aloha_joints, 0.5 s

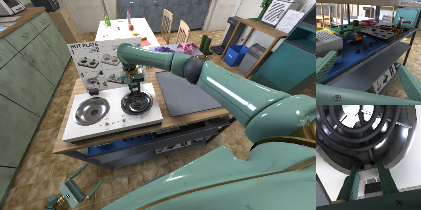R joints 85 12 -80 60 110 -109 92, 594 -86 903, 0 0 -100, 18 98 0, 32. L joints -9 26 0 67 151 -85 68, 322 259 685, 49 -86 -13, -87 -47 -16, 110. Torso joints 307. Base. Head -24 53. Camera 147 -29 1334, 55 -24 -80, -40 -92 0
[-0.159, 0.449, -0.001, 1.169, 2.629, -1.484, 1.182, 1.00, 1.485, 0.207, -1.388, 1.046, 1.924, -1.906, 1.609, 0.29, 0.307, 0.000, 0.000, 0.000, -0.413, 0.922]

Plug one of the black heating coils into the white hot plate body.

[-0.158, 0.449, -0.001, 1.167, 2.630, -1.486, 1.182, 1.00, 1.478, 0.174, -1.378, 0.964, 1.906, -1.890, 1.550, 0.00, 0.307, 0.000, 0.000, 0.000, -0.412, 0.922]
